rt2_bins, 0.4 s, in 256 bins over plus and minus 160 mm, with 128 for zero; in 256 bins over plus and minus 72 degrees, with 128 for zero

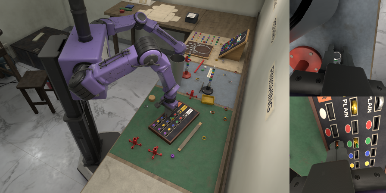R 460 -102 39, 0 0 -100, 69 -72 0, 5. L 577 329 13, -7 -7 -100, -68 73 0, 20. Base. Camera 294 -843 930, 3 71 -70, 100 -5 -1

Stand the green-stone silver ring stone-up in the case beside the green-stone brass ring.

0 128 128 131 128 128 128 203 128 128 141 128 128 128 255 128 128 128
